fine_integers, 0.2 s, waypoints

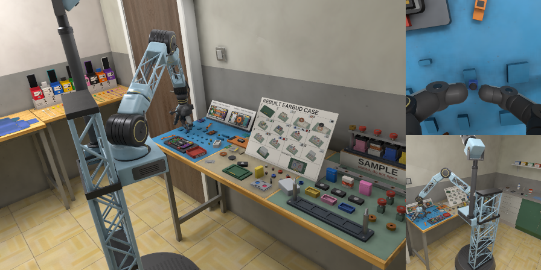R 521 566 25, 0 -1 -100, -5 100 -1, 13, tips 0 -19 158, 30 123 159, 0 17 160, -30 121 160. Camera -138 -1312 851, 34 85 -41, 90 -42 -12
52141,56557,2498,755,-31368,89,1279,0,-1919,15754,3034,12285,15870,0,1690,16014,-3034,12100,16030

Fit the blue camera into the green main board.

52121,56555,1669,728,-31384,71,1345,0,-2020,15726,3034,12557,15605,0,1717,15997,-3034,12479,15660
